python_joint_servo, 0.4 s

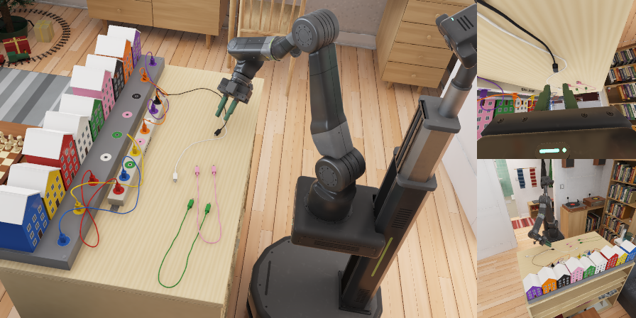R joints 40 34 83 48 85 59, 467 -181 932, 30 71 -64, -92 39 0, 24. Torso joints 363. Base. Camera 299 1066 1962, 6 -71 -70, -99 -15 7
arm.servo_j([0.691, 0.597, 1.444, 0.831, 1.476, 1.025])
arm.gripper.move(0.024)
torso.move(0.363)
base.move(0.000, 0.000, 0.000)

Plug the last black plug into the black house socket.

arm.servo_j([0.681, 0.616, 1.458, 0.835, 1.449, 1.010])
